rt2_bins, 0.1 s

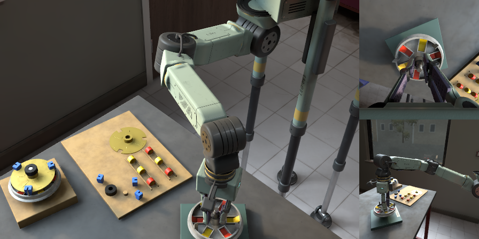R 584 496 905, 0 0 -100, 74 -67 0, 20. Base. Camera 889 1048 1780, -27 -68 -68, -93 37 0

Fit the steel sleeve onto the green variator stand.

0 128 128 127 128 128 128 255 128 128 128
